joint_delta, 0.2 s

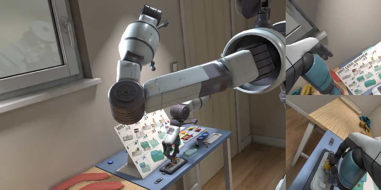R joints 84 23 -104 105 64 -35 -1, 492 180 51, 4 4 -100, 1 100 4, 0, tips 24 42 133, 28 68 135, 9 56 79. L joints 86 61 -34 131 74 -108 55, 535 272 560, 0 0 -100, -100 0 0, 119, tips 22 14 152, 30 -130 154, 6 -130 154. Torso joints 533. Base. Camera -348 1169 740, 69 -69 -24, -72 -68 -14

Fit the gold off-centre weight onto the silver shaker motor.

R493496497490496504496500t502510496i501492496m500500500 L500501501498500501498500 B500500500
